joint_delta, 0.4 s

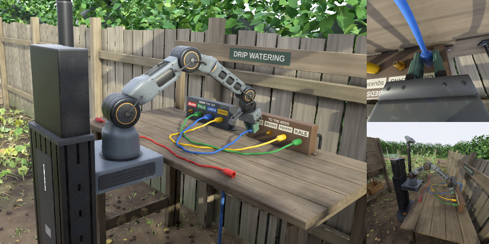R joints 12 48 73 9 34 -18, 689 -115 58, 42 0 -91, 0 100 0, 24. Torso joints 451. Base. Camera -595 -1067 484, 65 72 -25, 75 -66 4

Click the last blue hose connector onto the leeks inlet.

R501498504507495495511 B500500500
